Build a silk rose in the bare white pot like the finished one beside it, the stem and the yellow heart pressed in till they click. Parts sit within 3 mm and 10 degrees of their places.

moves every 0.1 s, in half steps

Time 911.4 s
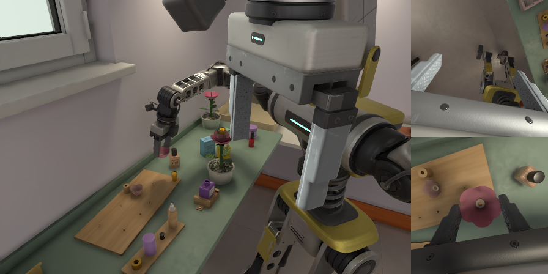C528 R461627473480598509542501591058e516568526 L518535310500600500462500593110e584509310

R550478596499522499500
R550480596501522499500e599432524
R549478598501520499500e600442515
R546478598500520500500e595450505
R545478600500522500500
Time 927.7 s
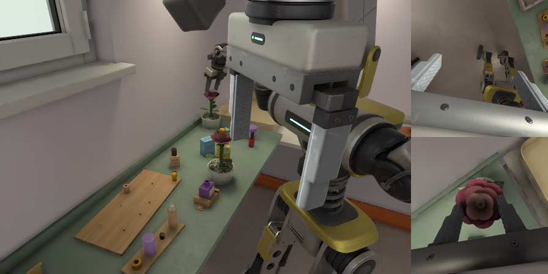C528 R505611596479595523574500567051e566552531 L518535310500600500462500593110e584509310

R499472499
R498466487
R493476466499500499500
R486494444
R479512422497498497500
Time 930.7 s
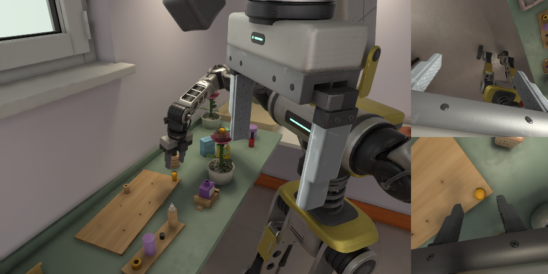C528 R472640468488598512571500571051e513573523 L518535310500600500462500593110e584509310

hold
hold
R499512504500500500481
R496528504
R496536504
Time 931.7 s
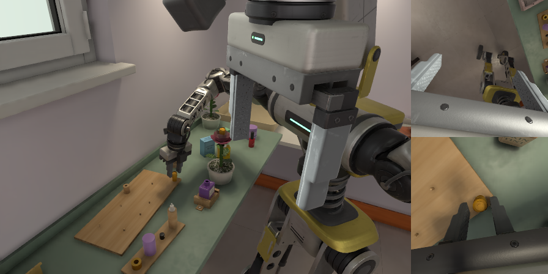C528 R471651469488598512571500571032e512576522 L518535310500600500462500593110e584509310

R500510500
hold
hold
hold
R500500500500500500468
hold
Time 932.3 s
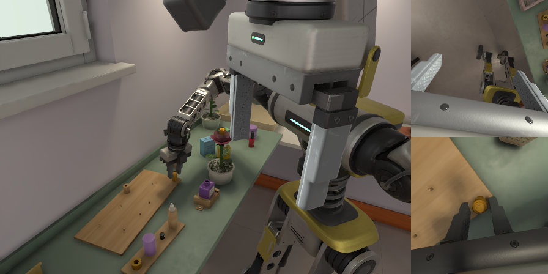C528 R471652469488598512571500571020e512576522 L518535310500600500462500593110e584509310

hold
hold
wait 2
R500482500
R501464501
R502454507
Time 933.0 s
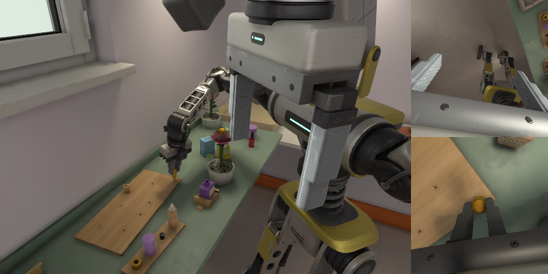C528 R471647469488598512571500571020e512575523 L518535310500600500462500593110e584509310

R505452515
R512452538500504500500
R517452561500506500500
R522452577500508500500e571436529
R524452587500508500500e580434521
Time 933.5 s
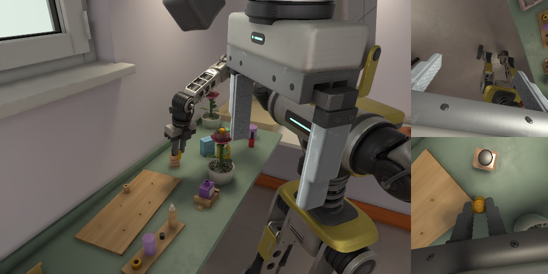C528 R475634484488598513574500567020e524562529 L518535310500600500462500593110e584509310

R526456591500510500500e589434515
R526460593501510499500e585440507
R525464595501512499500e584450503
R526468596500512500500
R529470596500512500500
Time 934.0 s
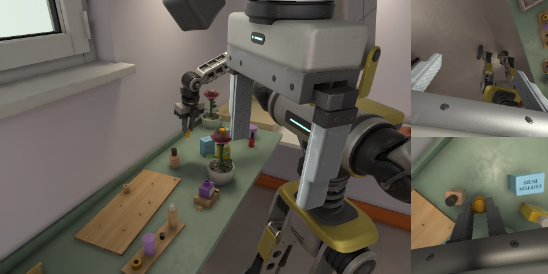C528 R482624510490598514581500559020e547546531 L518535310500600500462500593110e584509310

R528468598500512500500
R526470596501512499500
R526470596501512499500
R526470596501512501500e543492491
R528470598501512501500e538500494
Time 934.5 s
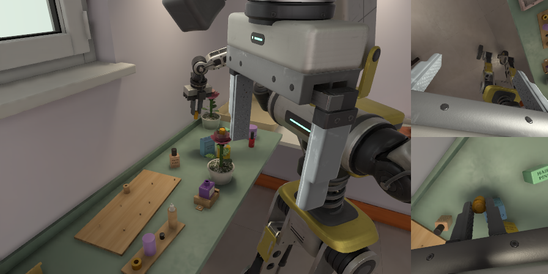C528 R489615537491598515587500550020e562541528 L518535310500600500462500593110e584509310

R529470596500512500500e527500494
R529470596501512499500e517500496
R526470596501512499500
R526468596500512500500
R528470598500512500500
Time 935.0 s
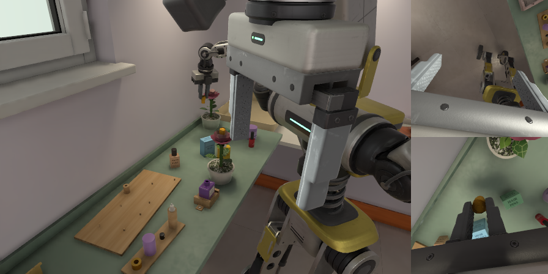C528 R497607563493599516592500539020e566541527 L518535310500600500462500593110e584509310

R528470598503512500500
R526470596503512500500
R526470593500512500500
R526480591500510500500e464522513
R523490582503508500500
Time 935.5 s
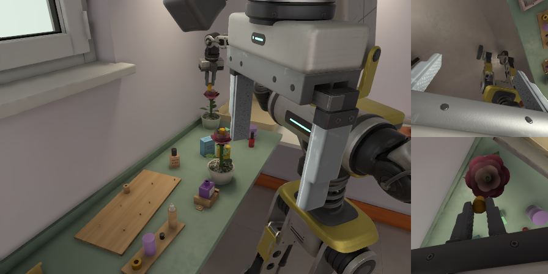C528 R504600589495599516595500530020e560544530 L518535310500600500462500592110e584509310

R516502560
R509510535
R504510514
R502504504500500500500
hold
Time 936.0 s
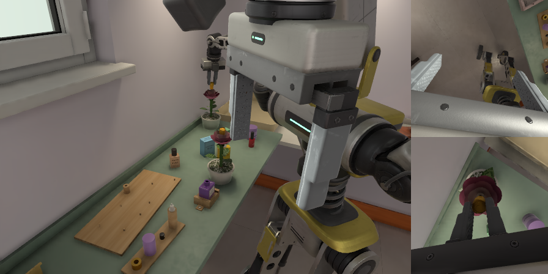C528 R506602596495598517596500529020e555548531 L518535310500600500462500593110e584509310

hold
R499510499
R499520499
R500520500
R500518500
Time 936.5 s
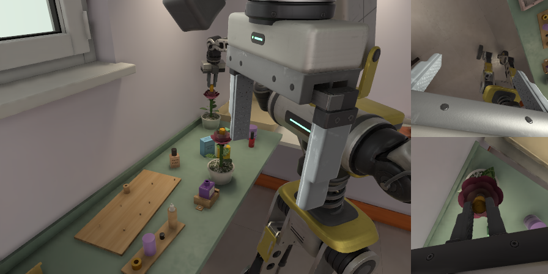C528 R505605595495598517596500529020e555549531 L518535310500600500462500593110e584509310

R500516500
R500514500
R500514500
R499514501
R499512501
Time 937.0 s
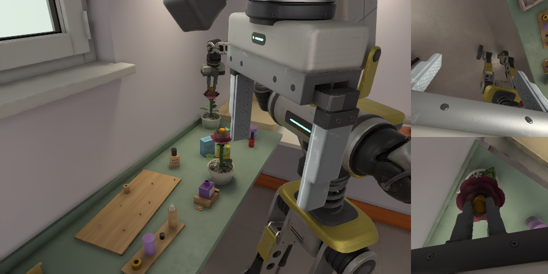C528 R505608595495598517596500529020e555550532 L518535309500600500462500593110e584509310

R499516501
R500522503
R499526504
R497526503
hold
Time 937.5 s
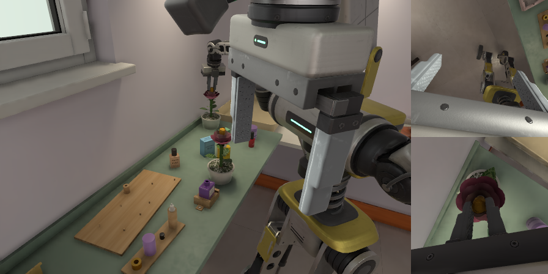C528 R505609595494598518596501528020e555550532 L518535309500600500462500593110e584509310

hold
R499518501
R499510501
R499502501
R500496500
R500494500
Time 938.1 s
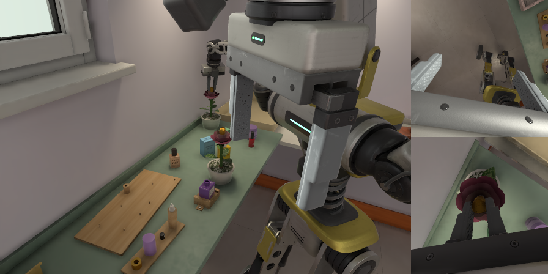C528 R505609595495598517596500529020e555550532 L518535310500600500462500593110e584509310

hold
hold
R501498499
hold
hold
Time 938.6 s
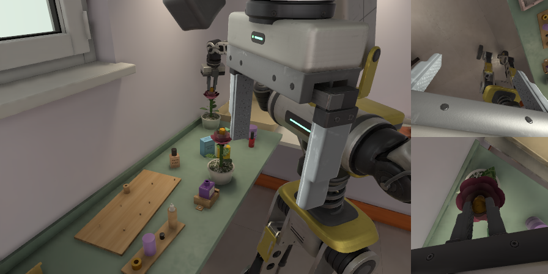C528 R505609595495598517596500529020e555550532 L518535310500600500462500593110e584509310

R500498500
R500500500
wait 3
R500500500500500500520
hold
hold
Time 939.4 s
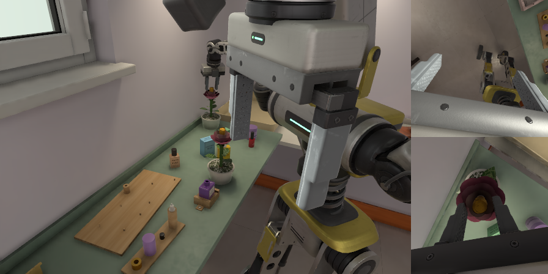C528 R505609595495598517596500529040e555550532 L518535310500600500462500593110e584509310

R500488500
R500470500
R501456499
R505452497
R516456488
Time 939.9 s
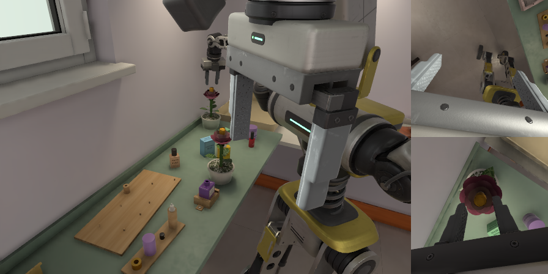C528 R506600595495598517596500529040e555546531 L518535310500600500462500593110e584509310

R528460474
R543462464
R553464456
R554468455
R553470456e566484471
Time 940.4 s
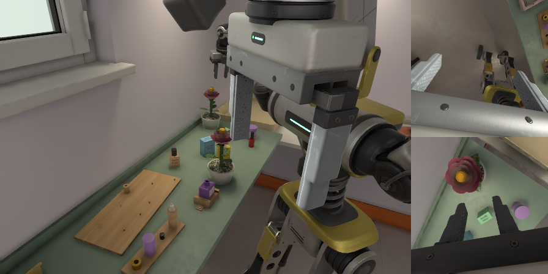C528 R518590586495598517596500529040e571538525 L518535310500600500462500593110e584509310

R545476462
R533482473
R519490485
hold
hold
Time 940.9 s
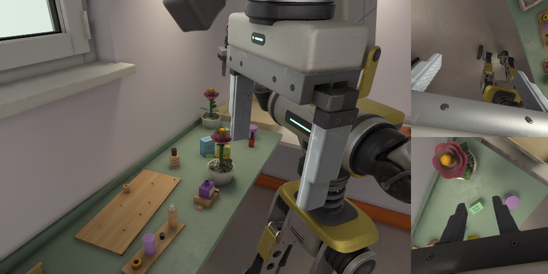C528 R525586579495598517596500529040e580536520 L518535310500600500462500593110e584509310

hold
R500500500
hold
hold
hold
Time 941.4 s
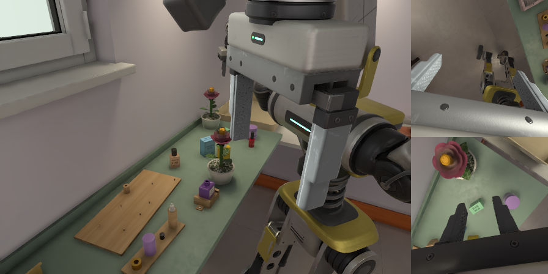C528 R525586579495598517596500529040e580536520 L518535310500600500462500593110e584509310

hold
hold
hold
hold
hold
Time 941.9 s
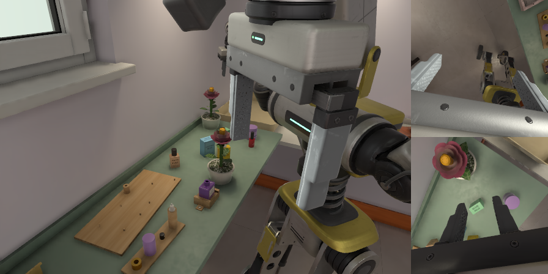C528 R525586579495598517596500529040e580536520 L518535310500600500462500593110e584509310

done
